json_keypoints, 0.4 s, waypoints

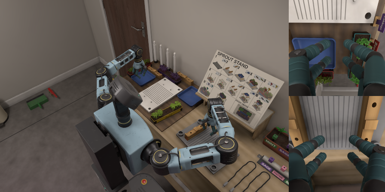R 508 -155 135, 0 1 -100, 9 100 1, 41, tips 19 -29 131, 19 29 131, -19 29 131, -19 -29 131. L 498 521 168, 0 0 -100, -100 1 0, 22, tips 19 19 131, 19 -19 131, -19 -19 131, -19 19 131. Base. Camera -219 -625 1254, 38 60 -70, 78 -61 -10
{"right": {"points": [508.4, -155.8, 254.6, 505.3, -185.4, 134.4, 510.9, -124.3, 134.8], "thumb": [18.6, -28.7, 130.7], "index": [18.6, 28.9, 131.1], "middle": [-18.6, 28.9, 131.1], "ring": [-18.6, -28.9, 131.0]}, "left": {"points": [498.5, 520.7, 288.0, 477.6, 520.9, 168.0, 519.1, 520.6, 167.9], "thumb": [18.5, 19.0, 131.3], "index": [18.6, -18.7, 130.9], "middle": [-18.6, -18.6, 131.1], "ring": [-18.6, 18.9, 131.1]}, "base": [0.0, 0.0, 0.000]}

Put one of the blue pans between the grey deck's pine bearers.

{"right": {"points": [507.7, -157.8, 254.8, 504.7, -187.5, 134.5, 510.4, -126.0, 135.1], "thumb": [18.6, -28.5, 130.7], "index": [18.6, 29.3, 131.2], "middle": [-18.6, 29.5, 131.1], "ring": [-18.6, -29.8, 130.9]}, "left": {"points": [497.9, 518.8, 289.7, 476.9, 519.1, 169.7, 518.7, 518.8, 169.6], "thumb": [18.5, 19.2, 131.6], "index": [18.6, -18.8, 131.2], "middle": [-18.6, -18.9, 131.2], "ring": [-18.6, 19.2, 131.2]}, "base": [8.3, 46.1, -0.001]}
